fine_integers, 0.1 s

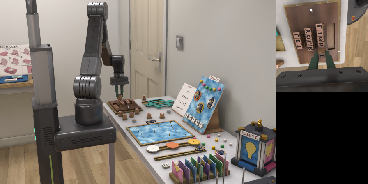R 329 347 74, 0 0 -100, -100 0 0, 19. Base. Camera -217 -1478 653, 33 90 -28, 94 -35 -1
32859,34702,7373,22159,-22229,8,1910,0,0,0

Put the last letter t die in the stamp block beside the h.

32880,34646,6216,22158,-22235,9,4,6,2,1
